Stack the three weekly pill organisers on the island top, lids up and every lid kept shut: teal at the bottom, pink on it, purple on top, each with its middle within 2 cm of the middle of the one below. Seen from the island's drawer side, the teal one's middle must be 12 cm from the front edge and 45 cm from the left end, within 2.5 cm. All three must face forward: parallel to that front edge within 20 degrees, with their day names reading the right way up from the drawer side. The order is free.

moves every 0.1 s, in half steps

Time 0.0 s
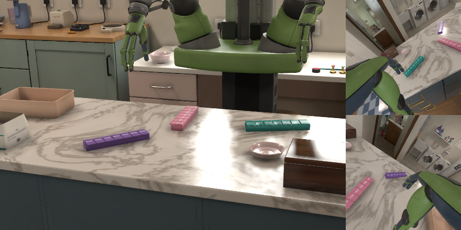C519 R470594662500600500464500407118t515472641i523610644m506610644e499480759 L602590658500600500536500593118t515527641i523390644m506390644e651473743

R501498503 L501498503m500501500
R497498501 L499502502t500495502i500506500m500506500
R493498500500498500500 L497508498500498500500t500489502i500512500m500512500
R480500494499492502500 L487522487500496500500t500489501i500512500m500512500
R462500489498484503500 L474534470500492500500t500492503i500512500m500512500
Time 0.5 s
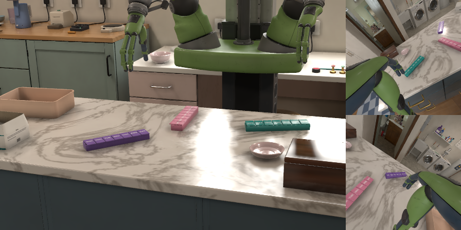C519 R470594662500600500465500406118t515472641i523610644m506610644e497480759 L602591657500600500535500594101t515517643i523401644m506401644e650473741

R441504480495476504500 L462546453500486500500t500489501i500512500m500512500
R422508472495468504500e381534502 L450552438500482500500t500487501i500505500m500506500
R410512468495464504500e365546503 L443554430498480499500t500488501i500505500
R403514466492460504500e361556503 L438554424497478501500t500503498i500504500m500503500
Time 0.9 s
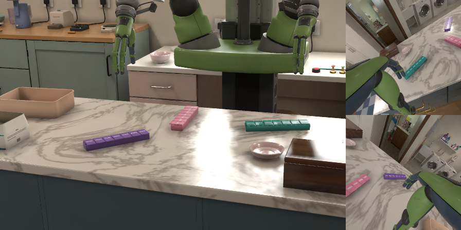C519 R460595657498600499479498402118t515472641i523610644m506610644e482484759 L595599649500600501527499596079t515505647i523411644m506411644e645477728

R400516466492460504500e361564505 L436554423497478501500t500499497i500504500m500505500
R397518467491458503500e368574503 L436554420497476501500t500498500i500505500m500503500
R390524462489454505500e366590502 L432560415499476502500t500480504i499515498m500508499
R383528459489452505500 L426564409500474500500t500501499i500499500m500501500
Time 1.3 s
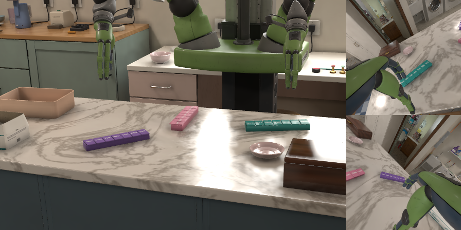C519 R446598652496600495498495400118t515472641i523610644m506610644e463494759 L587607638500600500517500599073t515504646i523418644m506415644e636484711

R389530461489454505500 L432566415500476500500t500503497i500495500
R403528468491462503500 L443562428498478499500t500506498
R432522479493474500500 L461550450497484501500
R459516489496484499500 L477534470
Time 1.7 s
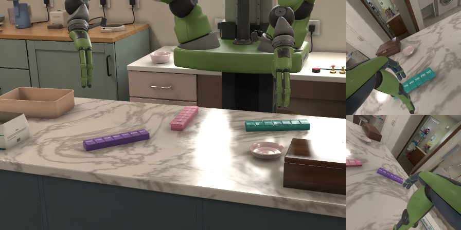C519 R430602646495599489521491403118t515472641i523610644m506610644e446509759 L577617625500600501505499600072t515503645i523416643m506416644e626494698

L490520486
R493504500497496501500
hold
hold
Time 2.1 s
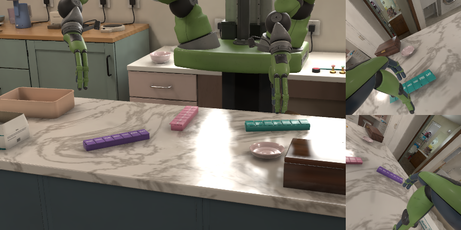C519 R426604645496599487526489404118t515472641i523610644m506610644e444513759 L574621622500600500502500600072t515503645i523416643m506416644e625496695

R502498501500500500500
R502498501 L502498501
hold
Lt501495500i500492500m500492500
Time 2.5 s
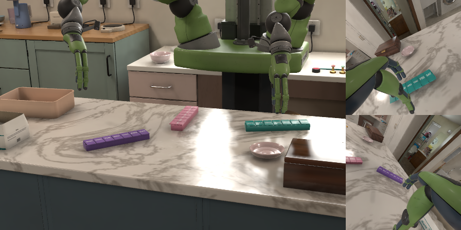C519 R426604645496599488526489404118t515472641i523610644m506610644e444513759 L574621622500600500502500600072t515503645i523416643m506416644e625496695

Lt503479502i500483500m500481500
Lt503478502i500484500m500482500
Lt503478501i500489500
hold
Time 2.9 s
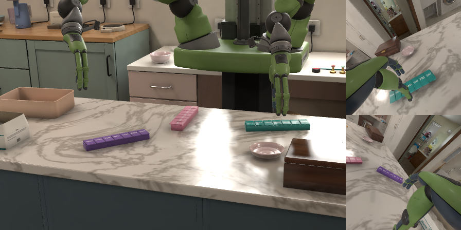C519 R426604645496599488527489404118t515472641i523610644m506610644e444513759 L574620622500600500502500600068t518480647i523398644m506397644e625496695

hold
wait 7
L502498504
hold
hold
